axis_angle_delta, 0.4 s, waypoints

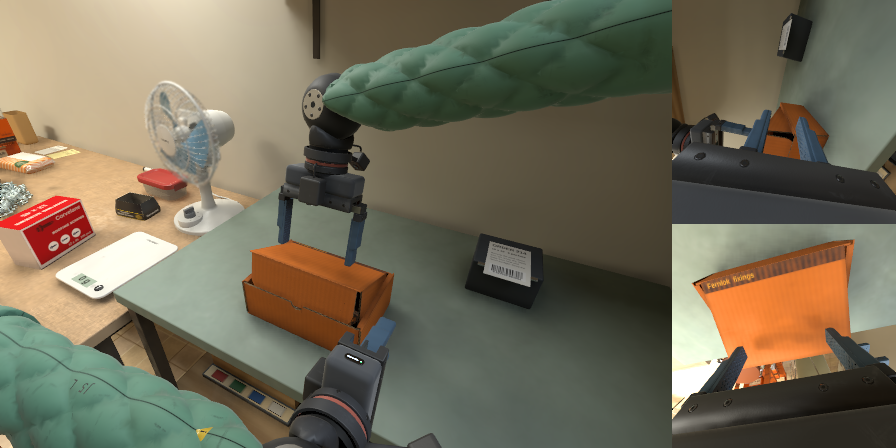R 672 121 149, -25 0 -97, 2 -100 0, 110. L 576 -31 115, 98 1 -22, -22 0 -98, 36. Base. Camera 307 -102 452, 76 39 -52, 47 -88 3

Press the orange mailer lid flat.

right position: -2.7 -0.2 -4.1; rotation: -0.10 0.98 -0.19 0.2
left position: 0.0 -4.1 0.3; rotation: -0.14 0.99 -0.10 0.8
